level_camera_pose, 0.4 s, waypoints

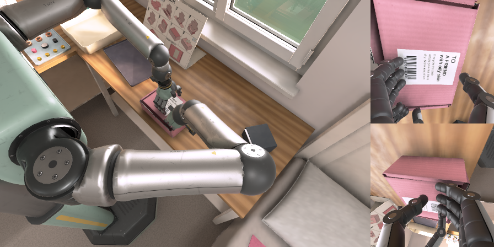R -19 810 481, -13 88 46, -69 26 -68, 14, tips 0 -17 145, 23 14 147, 0 15 147, -23 15 146. L -49 816 575, 10 99 10, 71 -14 69, 100, tips 0 59 145, 23 -58 146, 0 -58 146, -23 -58 147. Base. Camera 1696, 3 87 49, 100 -3 0
R495703370487588546431526432014t500500500i500500500m500500500r500500500 L488704394510599510571486569100t500500500i500500500m500500500r500500500 B500500500

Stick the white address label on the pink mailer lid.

R496703370488588546431526433014i500508503 L487704393511599510571485569101i500499500r500500499
